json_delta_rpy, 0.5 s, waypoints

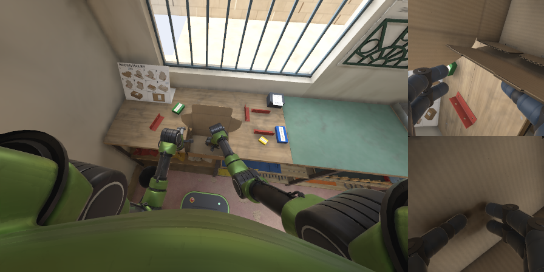R 513 12 25, 14 39 -91, 31 86 42, 22, tips 0 -19 144, 12 19 147, -12 19 146. L 481 191 186, 73 1 -68, -67 -13 -73, 62, tips 0 39 146, 12 -40 146, -12 -40 146. Base. Camera 91 9 949, 47 6 -88, 12 -99 0

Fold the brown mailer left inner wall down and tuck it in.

{"right": {"position": {"x": -3.5, "y": -2.2, "z": -15.1}, "rotation": {"roll": 0.3, "pitch": 0.3, "yaw": -0.1}, "grip": 0.42, "thumb": {"thumb_x": 0.0, "thumb_y": -31.5, "thumb_z": 4.1}, "index": {"index_x": 0.0, "index_y": 0.3, "index_z": 0.1}, "middle": {"middle_x": 0.0, "middle_y": 0.2, "middle_z": -0.4}}, "left": {"position": {"x": 27.2, "y": -45.5, "z": -23.3}, "rotation": {"roll": -18.7, "pitch": 10.8, "yaw": 20.1}, "grip": 0.51, "thumb": {"thumb_x": 0.0, "thumb_y": 1.5, "thumb_z": -1.0}, "index": {"index_x": 0.0, "index_y": -0.1, "index_z": -0.1}, "middle": {"middle_x": 0.0, "middle_y": -0.1, "middle_z": -0.1}}, "base": {"forward": 0.0, "left": -0.1, "turn_left": 0.0}}
